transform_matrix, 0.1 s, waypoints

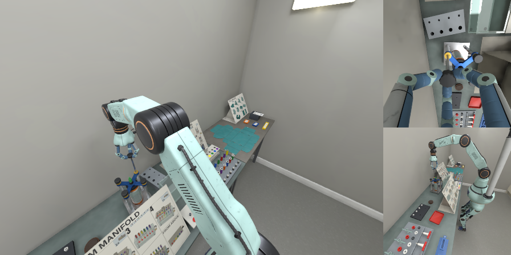R 598 -7 329, 1 0 -100, -85 52 0, 23, tips 0 -18 146, 18 10 146, -17 10 146. Base. Camera 29 143 804, 57 -63 -53, -74 -67 0
matrix: -0.521 -0.853 0.006 0.598 -0.853 0.521 0.004 -0.007 -0.006 -0.003 -1.000 0.329; gripper: 0.023; thumb: 0.000 -0.018 0.146; index: 0.018 0.010 0.146; middle: -0.017 0.010 0.146
base: 0.000 0.000 0.000

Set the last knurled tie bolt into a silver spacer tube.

matrix: -0.530 -0.848 0.001 0.597 -0.848 0.530 -0.001 -0.007 0.001 -0.002 -1.000 0.286; gripper: 0.009; thumb: 0.000 -0.003 0.138; index: -0.003 0.000 0.134; middle: 0.004 -0.002 0.134
